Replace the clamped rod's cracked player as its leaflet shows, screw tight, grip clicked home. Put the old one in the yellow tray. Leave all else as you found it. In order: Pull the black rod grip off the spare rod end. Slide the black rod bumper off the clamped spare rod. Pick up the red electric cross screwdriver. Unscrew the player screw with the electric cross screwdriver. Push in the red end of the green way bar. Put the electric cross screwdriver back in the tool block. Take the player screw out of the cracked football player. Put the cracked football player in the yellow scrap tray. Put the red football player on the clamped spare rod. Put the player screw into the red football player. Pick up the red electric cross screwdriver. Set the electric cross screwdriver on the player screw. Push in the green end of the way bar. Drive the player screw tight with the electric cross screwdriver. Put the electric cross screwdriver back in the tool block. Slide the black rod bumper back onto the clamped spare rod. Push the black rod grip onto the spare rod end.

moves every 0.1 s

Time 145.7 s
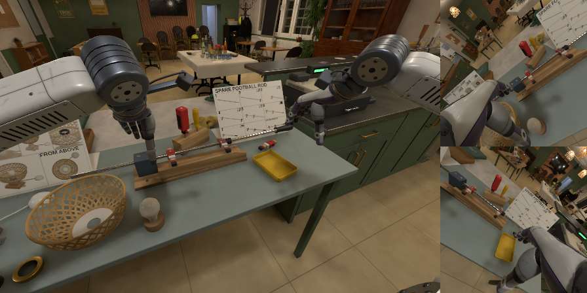C534 R559562366500600500460500592096t515488623i521606624m504606625r487607622l472604602e628538291 L458562346500600500540500408096t515512623i521394624m504394625r487393622l472396602e400535278 E477535

hold
R500497500 L500497500
R500490500e500490500 L500490500e500491500
R500481500e500481500 L500481500e500481500
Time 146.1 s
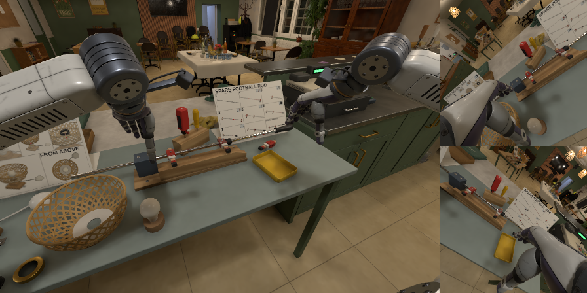C534 R559562366500600500460500592096t515488623i521606624m504606625r487607622l472604602e628538291 L458562346500600500540500408096t515512623i521394624m504394625r487393622l472396602e400535278 E477535

R500475500e500475500 L500475500e500475500
R500476499e500476500 L500476499e500476500
R500481500e500481501 L500481500e500480500
R500490500 L500490500e499488500
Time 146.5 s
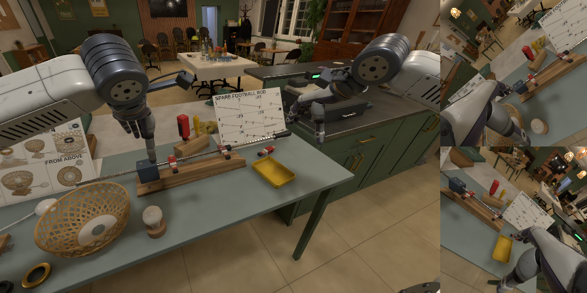C534 R559562366500600500460500592096t515488623i521606624m504606625r487607622l472604602e628539291 L458562346500600500540500408096t515512623i521394624m504394625r487393622l472396602e400536278 E477535

hold
hold
hold
R500499500 L500499500
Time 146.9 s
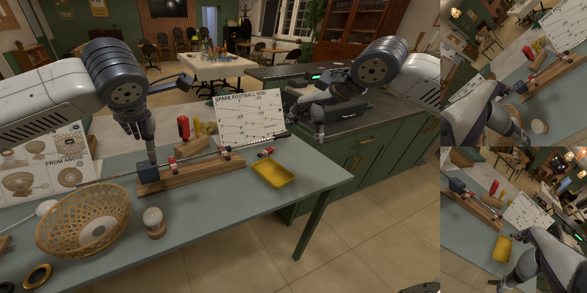C534 R559563366500600500460500592096t515488623i521606624m504606625r487607622l472604602e629539291 L458563346500600500540500408096t515512623i521394624m504394625r487393622l472396602e400535278 E477535

hold
B500498500
B500490502
B500477504
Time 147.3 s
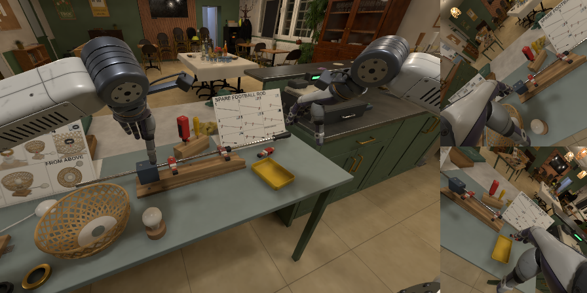C534 R559562366500600500460500592096t515488623i521606624m504606625r487607622l472604602e629539291 L458563346500600500540500408096t515512623i521394624m504394625r487393622l472396602e400535278 E477535

B500464506
B500452508
B500443509
B499436510
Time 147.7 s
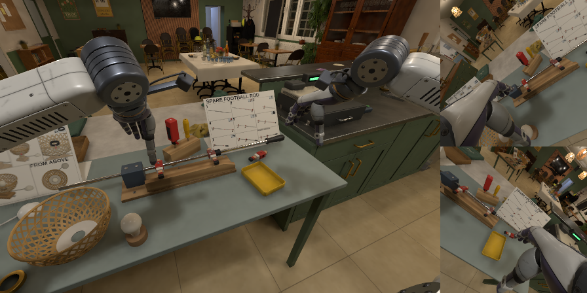C534 R559563366500600500460500592096t515488623i521606624m504606625r487607622l472604602e626539290 L458563346500600500540500408096t515512623i521394624m504394625r487393622l472396602e397535277 E477535

B498433511
B498432512
B498433511
B497437510
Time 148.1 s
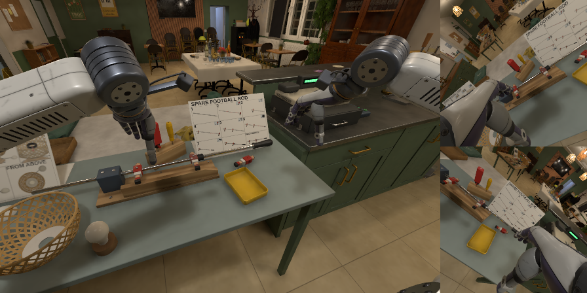C534 R559563366500600500460500592096t515488623i521606624m504606625r487607622l472604602e625539290 L458563346500600500540500408096t515512623i521394624m504394625r487393622l472396602e397535277 E477535

B497444509
B497453508
B498464506
B498476504
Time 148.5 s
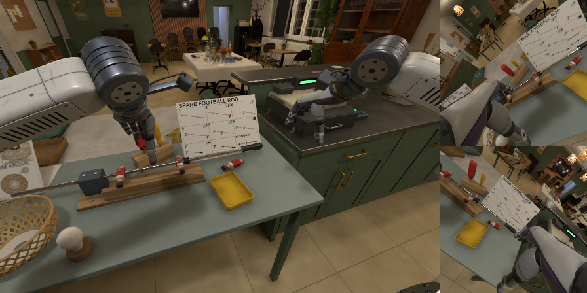C534 R559563366500600500460500592096t515488623i521606624m504606625r487607622l472604602e626539291 L457562346499600500540500408096t515512623i521394624m504394625r487393622l472396602e398535278 E477535

hold
hold
hold
hold
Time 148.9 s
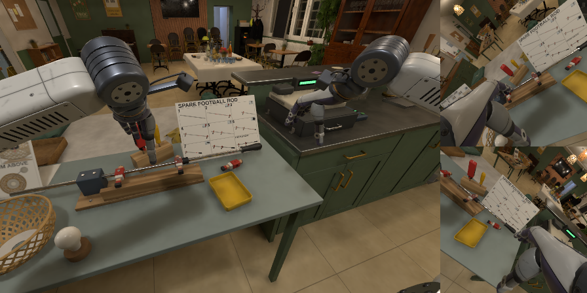C534 R559562366500600500460500592096t515488623i521606624m504606625r487607622l472604602e629539292 L458563346500600500540500408096t515512623i521394624m504394625r487393622l472396602e400535278 E477535

hold
hold
hold
hold
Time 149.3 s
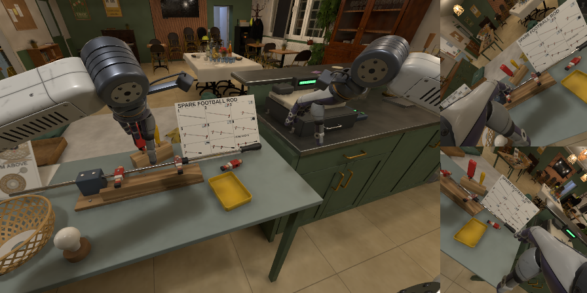C534 R559563366500600500460500592096t515488623i521606624m504606625r487607622l472604602e628539291 L458563346500600500540500408096t515512623i521394624m504394625r487393622l472396602e399535278 E477535

hold
hold
hold
hold
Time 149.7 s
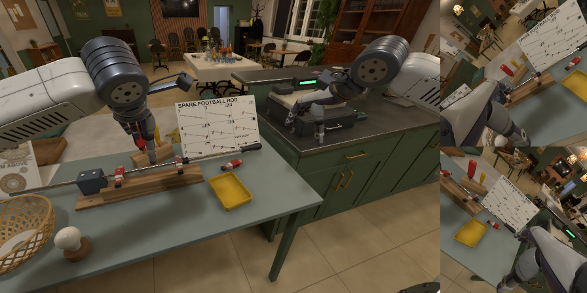C534 R559563366500600500460500592096t515488623i521606624m504606625r487607622l472604602e628539291 L458563346500600500540500408096t515512623i521394624m504394625r487393622l472396602e400535278 E477535

R502500502
R505501507501502502500
R511503516501504505500
R518508525502506507500e502523504
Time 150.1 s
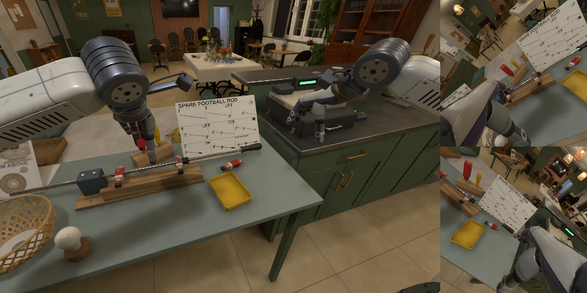C534 R561563368497600501462498593096t515488623i521606624m504606625r487607622l472604602e629542292 L458563346500600500540500408096t515512623i521394624m504394625r487393622l472396602e400535278 E477535

R524513534503507509500e501530507
R526519541503508510500e498538511
R524526547502508510500e494545518
R519535551501508509500e488546522
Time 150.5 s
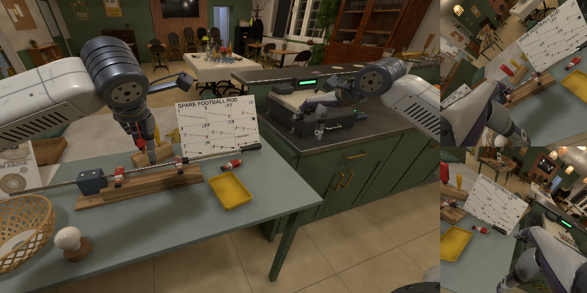C534 R570571386483599505473491596096t515488623i521606624m504606625r487607622l472604602e628555296 L458563346500600500540500408096t515512623i521394624m504394625r487393622l472396602e400536278 E477535

R509542555501507508500e481547527
R498548556501506506500e474542533
R485550556e466538538
R472547554501501500500e460530541
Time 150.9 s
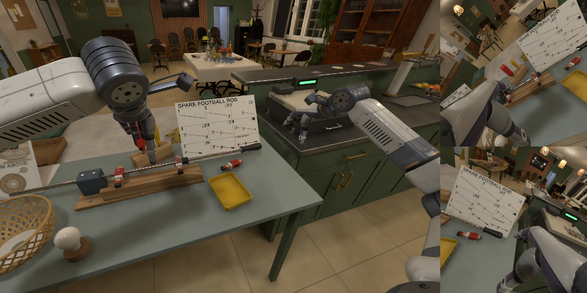C534 R569586404476597506480489597096t515488623i521606624m504606625r487607622l472604602e618572308 L458563346500600500540500408096t515512623i521394624m504394625r487393622l472396602e400535278 E477535

R460542551502499497500e455522543
R453533547503497494500e453513541
R450524541503495491500e452506538
R451515535504495490500e455499533
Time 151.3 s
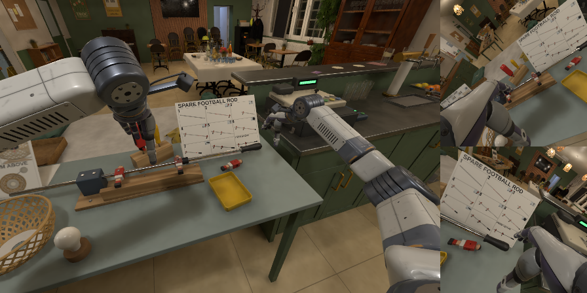C534 R551601423484598507475489596096t515488623i521606624m504606625r487607622l472604602e600578323 L458563346500600500540500408096t515512623i521394624m504394625r487393622l472396602e400535278 E477535

R455507529505495490500e460495527
R461502523505496491500e466493521
R471498517504497493500e473493516
R481498511503498495500e483494509
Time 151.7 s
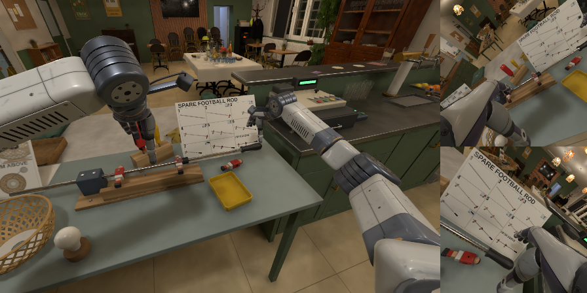C534 R538602431493599511469487594096t515488623i521606624m504606625r487607622l472604602e587576332 L458562346500600500540500408096t515512623i521394624m504394625r487393622l472396602e400535278 E477535

R491498506
hold
R499500500501500500500
hold
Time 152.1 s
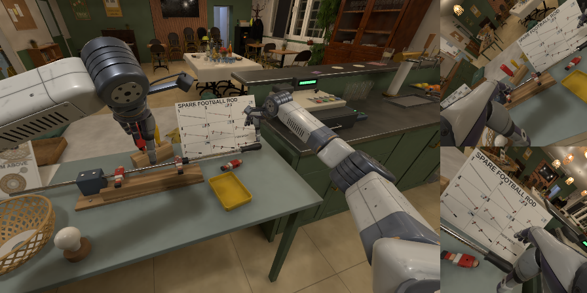C534 R536602433495599513468486594096t515488623i521606624m504606625r487607622l472604602e584575333 L458563346500600500540500408096t515512623i521394624m504394625r487393622l472396602e400535278 E477535

R500500500
E502500
E519503
E547506
E576510
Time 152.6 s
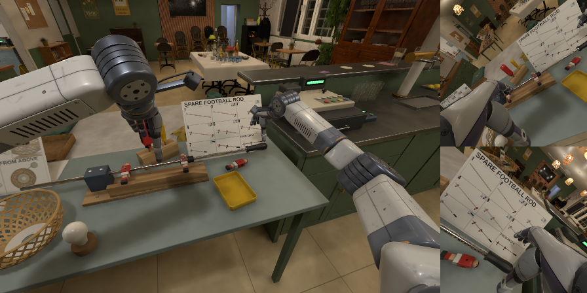C535 R542602432496599513471486595096t515488623i521606624m504606625r487607622l472604602e587575331 L461563347500600500537500407096t515512623i521394624m504394625r487393622l472396602e401535281 E479535

E590512
E581511
E554508
hold
